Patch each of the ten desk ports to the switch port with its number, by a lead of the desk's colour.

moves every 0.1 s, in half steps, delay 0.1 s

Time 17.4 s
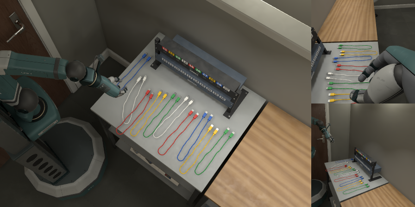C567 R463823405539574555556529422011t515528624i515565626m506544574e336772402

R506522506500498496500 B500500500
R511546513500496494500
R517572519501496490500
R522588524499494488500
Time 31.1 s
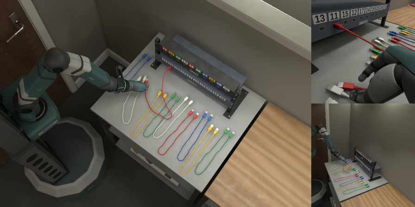C567 R480910448520583553594500465011t515528625i515566626m507543574e402791417

R519522493
R515524493500502500500
R508522495
R504520498
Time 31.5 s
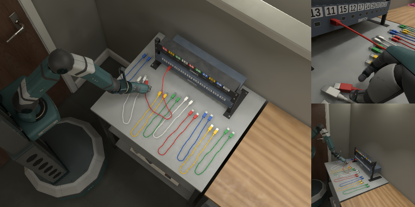C567 R484914447520583552593500464011t515528625i515566626m507543574e406795417

R502512506500498500500
R501504516
R502500520500496500500
R502502520500496500500
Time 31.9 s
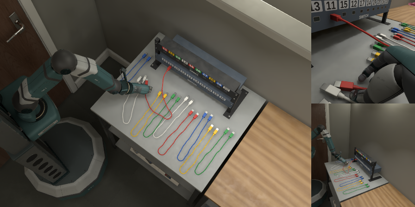C567 R484916449520583552594500465011t515528625i515566626m507543574e407796418

R503504516
R499506510500498500500
R500506504t499499500
hold
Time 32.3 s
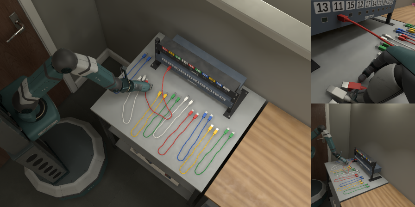C567 R484916452519583552594500467010t516530624i515566626m507543574e407797419

hold
Rt498498500
hold
Rt499504500i501494500
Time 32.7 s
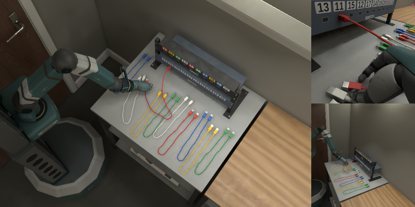C567 R484916452519583552594500467010t516529624i515566626m507543574e407797419

Ri500494500
R498506500i500493500
Rt499505500i501493500
Rt499505500i501493500
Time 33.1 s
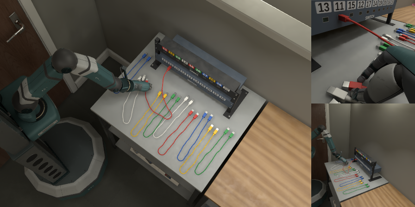C567 R484916452519583553594499467005t516532625i515560626m507543574e407797419

Rt499502499i501496498
Rt499506498i501493497m500500499
Rt499508497i501490496m500500497
Ri501491497
